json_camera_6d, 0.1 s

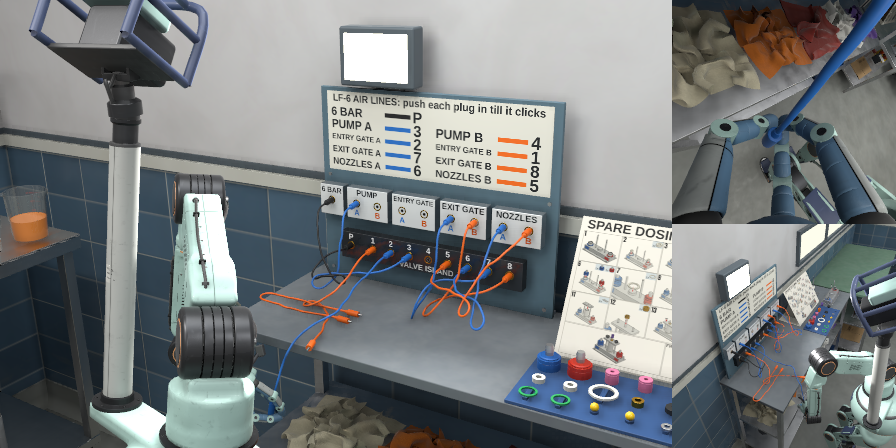R -129 421 1782, 77 61 18, 2 26 -97, 2, tips 0 -16 144, 5 -2 145, -5 0 147. Base. Camera 1677, -3 -95 -32
{"arm": {"position": [-0.129, 0.421, 1.782], "rotation": [0.638, -0.747, -0.188, 0.016, 0.258, -0.966], "gripper": 0.002, "thumb": [0.000, -0.016, 0.144], "index": [0.005, -0.002, 0.145], "middle": [-0.005, 0.000, 0.147]}, "base": [0.000, 0.000, 0.000]}

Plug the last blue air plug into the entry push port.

{"arm": {"position": [-0.129, 0.421, 1.782], "rotation": [0.638, -0.747, -0.188, 0.016, 0.257, -0.966], "gripper": 0.001, "thumb": [0.000, -0.016, 0.146], "index": [0.003, 0.002, 0.146], "middle": [-0.004, 0.002, 0.146]}, "base": [0.000, 0.000, 0.000]}
